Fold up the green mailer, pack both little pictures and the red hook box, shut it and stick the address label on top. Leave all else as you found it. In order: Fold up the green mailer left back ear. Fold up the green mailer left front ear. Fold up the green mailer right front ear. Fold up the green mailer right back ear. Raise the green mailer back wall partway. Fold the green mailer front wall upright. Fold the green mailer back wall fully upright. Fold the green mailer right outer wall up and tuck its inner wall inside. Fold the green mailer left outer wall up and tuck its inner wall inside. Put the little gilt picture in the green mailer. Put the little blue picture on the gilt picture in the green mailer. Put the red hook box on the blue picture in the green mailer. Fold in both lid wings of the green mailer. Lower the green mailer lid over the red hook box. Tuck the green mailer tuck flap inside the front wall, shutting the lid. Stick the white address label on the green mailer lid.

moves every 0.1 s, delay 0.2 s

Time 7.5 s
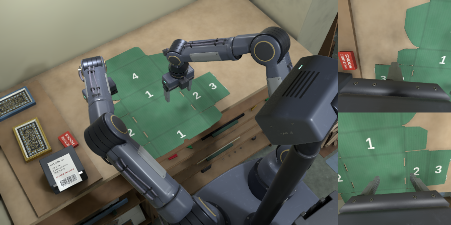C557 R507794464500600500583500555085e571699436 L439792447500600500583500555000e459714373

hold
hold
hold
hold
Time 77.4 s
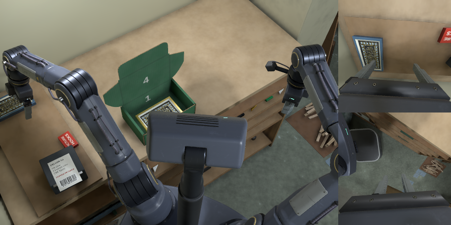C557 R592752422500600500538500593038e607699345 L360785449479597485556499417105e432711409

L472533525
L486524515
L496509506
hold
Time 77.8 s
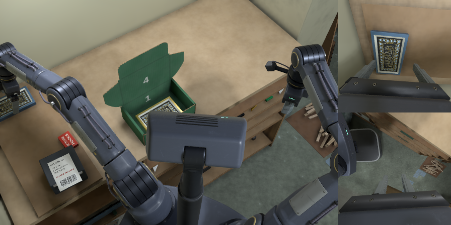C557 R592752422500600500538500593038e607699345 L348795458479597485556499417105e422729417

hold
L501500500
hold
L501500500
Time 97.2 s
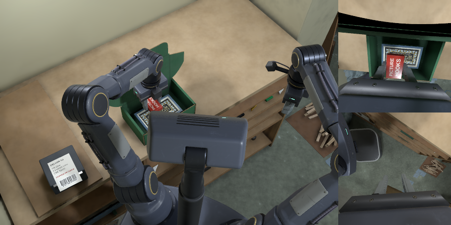C557 R592752422500600500538500593038e607699345 L485782446500600500582501557044e448690382

L502527500
L500519499
L499512499
L499505499
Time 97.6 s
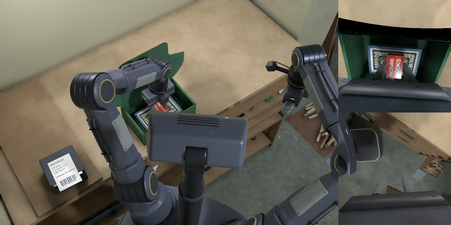C557 R592752422500600500538500593038e607699345 L489795448500600500582500557044e450694395

hold
L500500499
hold
L500499499500500500510
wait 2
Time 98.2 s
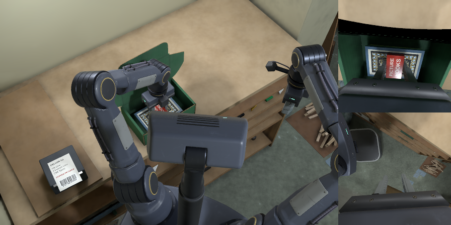C557 R592752422500600500538500593038e607699345 L489798448500600500582500557044e451694397

hold
hold
hold
L500496499
L500478499500501500500
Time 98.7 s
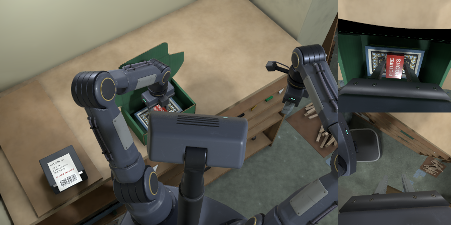C557 R592752422500600500538500593038e607699345 L489798448500600500582500557054e451694397

L501459499500503500500
L506457499500509500500
L512466499500515500497
L519478500500518500500
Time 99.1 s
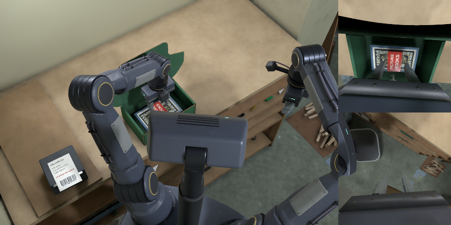C557 R592752422500600500538500593038e607699345 L489787448500600500584500554054e450692392

L526484500500519500500
L531490499500520500500
L532493498500519500497
L532494499500519499500
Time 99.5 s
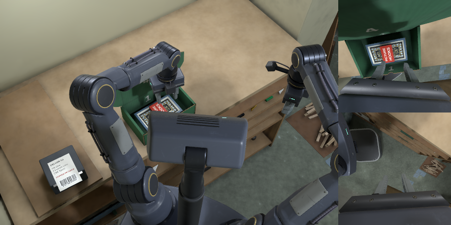C557 R593752422500600500538500593038e607699345 L498778449500600500595500531051e451692391

L532495499500519499497
L532495499500519500500
L533494499500519500497e512508520
L532494499500519500500e512508520
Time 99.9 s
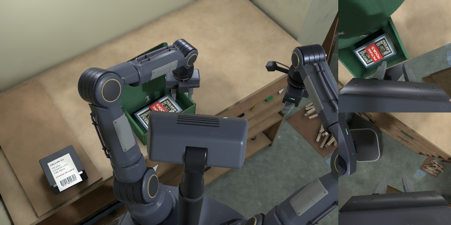C557 R592752422500600500538500593038e607699345 L512776448500600500600500503045e455694398

L529495499500518500497
L519496498500512500500
hold
hold
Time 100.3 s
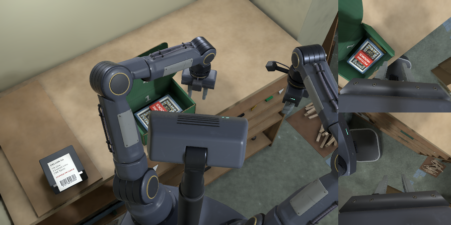C557 R593752422500600500538500593038e607699345 L525773448500600500597500476039e460697406

hold
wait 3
L499499500
hold
hold
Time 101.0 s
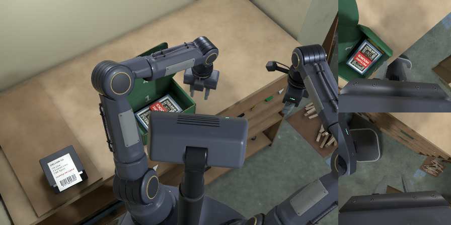C557 R593752422500600500538500593038e607699345 L525773448500600499597500475039e461697407

hold
B500499502
B501497508
B502494518
B503490528
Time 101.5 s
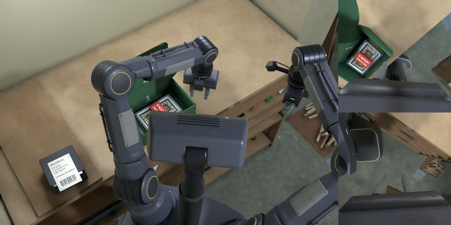C557 R592752422500600500537500593038e607699345 L525773448500600499597500475039e461697406

B503487537
B504484545
B506481554
B507479561
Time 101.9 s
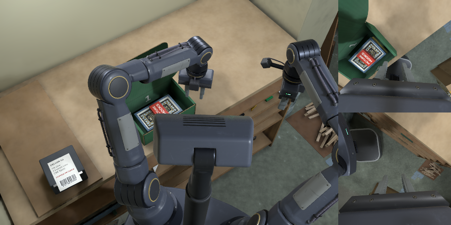C557 R589752427500600500530500595038e610699351 L520773448500600499598500483039e460697402

B508477567
B508475573
B509473579
L500500499501500500500 B509473580
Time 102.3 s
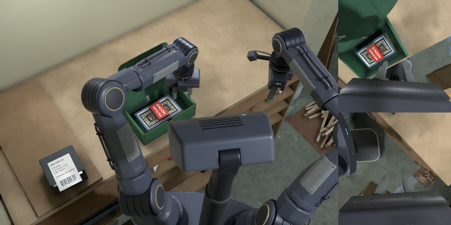C557 R578752440500600500511500599038e614699372 L506773447500600499600500503039e456697387

B510471584
B509471583
B509471584
B509472582
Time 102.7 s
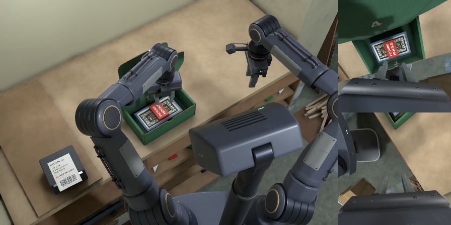C557 R565752450500600500490500599038e614699389 L493773442500600500597500523039e456697375

L500499499 B510473579
B509474577
B508475572
B507477565
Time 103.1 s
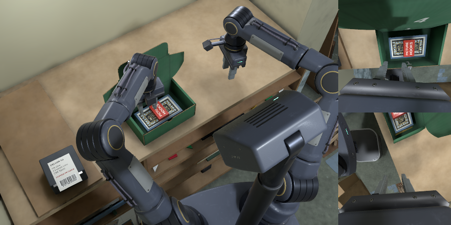C557 R547752458500600500466500594038e609699410 L478773433500600500589500546039e459697359

B507479560
B505483550
B504485544
B503488535
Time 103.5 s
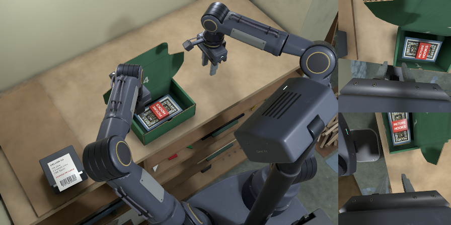C557 R531752461500600500449500586038e601699427 L469773424500600500578500562039e464697347

B503491525
B502495515
B501498506
hold
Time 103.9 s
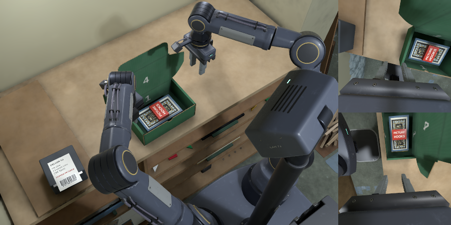C557 R522752462500600500440500580038e596699435 L465773418500600500571500570039e468697341

hold
hold
R500499502 L500498500500501500500
R499498517498501503500 L499493501501508500500
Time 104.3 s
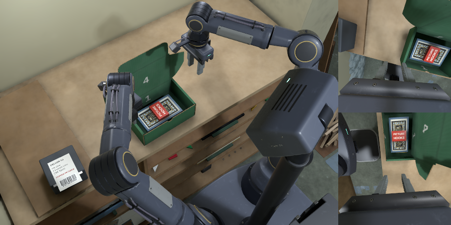C557 R521752462500600500439500579038e595699435 L464773417500600500570500571039e468697340

R497498533496501506500 L497487503502516500500
R490500540495502508500 L496484504503519500500
R482501539495502509500 L496484504503520500500
R476502536495502508500 L496484504503520500500
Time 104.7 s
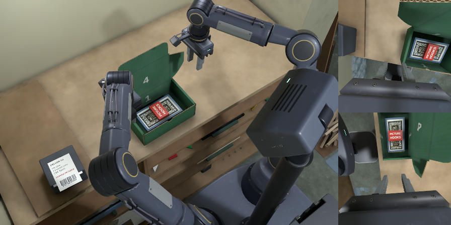C557 R520751469496600497440500580038e594701438 L463771418500600501578499563039e468697340

R477502533496502507500 L496483504503520500500
R484502521497501505500 L495483504503520500500
L496483504503520500500
L497484504503520500500
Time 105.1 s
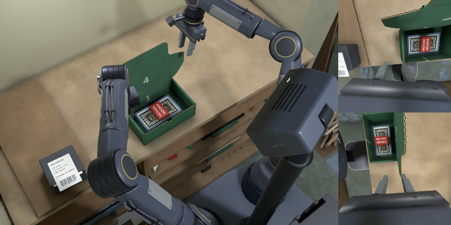C557 R511752486483598489442499582038e583711449 L461763420501600506594497534039e467697338

L496484504502519500500
L494485505502519500500
L493487507503520500500
L493489509503520500500
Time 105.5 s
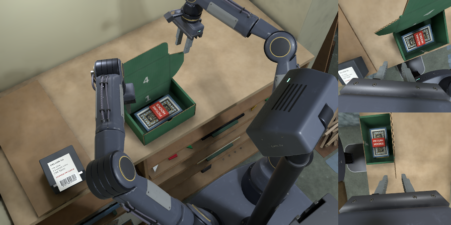C557 R510752486482598489442499582038e583711449 L459757422504600509599496510039e466698339

R501499499 L492490510503520501500
L492492512503520501500
L491495512503519500500
L491498513503519500500e487514515
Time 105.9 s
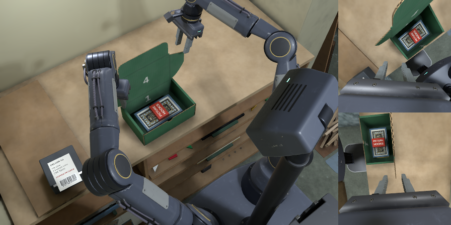C557 R510752486482598489442499582038e583711449 L456752427507599512597496476039e463701343

L491499513503520500500
L491500513503520500500
L491500513503520500500
L491501513503520500500
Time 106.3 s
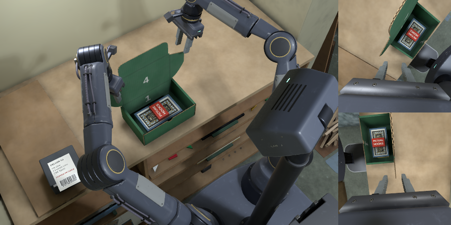C557 R510752487482598489442499582038e583711449 L452751432510599513588497453039e459705347

L491501513503519501500
L491501513503519501500
L492500512502518500500
L495500507501512500500
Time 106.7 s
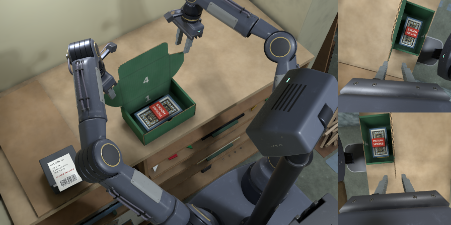C557 R510752487482598489442499582038e583711449 L448752437514598514571500429039e456710354

L499500502
hold
hold
hold
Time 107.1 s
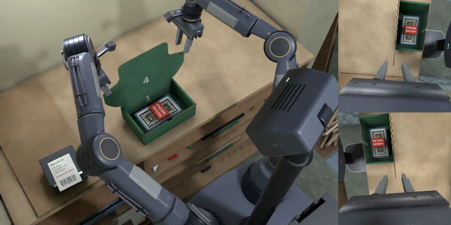C557 R510752487482598489442499582038e583711449 L445752441516598513557501418039e455714360

hold
R500499499
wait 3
R498512498 L503511501
R496524498500500500494 L505523503500500500494
R496528498 L505529504
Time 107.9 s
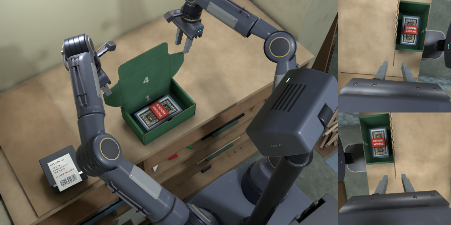C557 R510752486482598489442499582038e583711449 L445752441516598513558501418039e455714359

R496524497 L504525503
R497517496 L504518501500500500494
R499511497 L503511500
R500505499500500500494 L502505500500500500494
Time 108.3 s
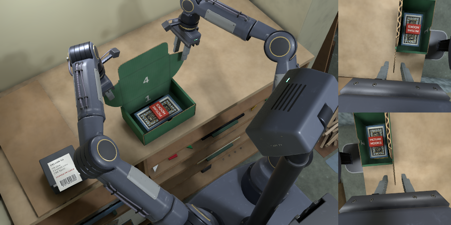C557 R508763486482598489442499582038e584713450 L447763443516598513558501418033e453715359

L501501499500499500500
R501499499500500500494 L502499497500492499494
R501499498500501500500 L503499496500485499500
R502499497500507500494 L504499495499482499495
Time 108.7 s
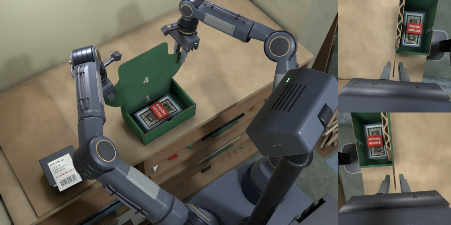C557 R507766485482598489442499582026e584713451 L448766443516598512558501419021e452716359

R503499496499514499500 L505499495499482499500e501495494
R504499495499518499495 L506499496499482500497e502495495
R503499494499519499500 L506499496498482500500
R502499494499518499497 L506498497498482499497
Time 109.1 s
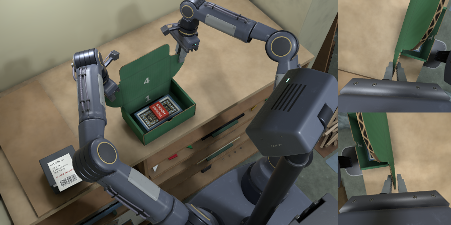C557 R508766485482598490451500587014e586712450 L449766441514598515576499435010e453713355

R501499493499518499500 L506498497499482499500
R502499494499519499497e504495496 L505499497499481500500
R501499493499519499500 L506499497499481500500
R501499494500519499500 L507499497499481501500
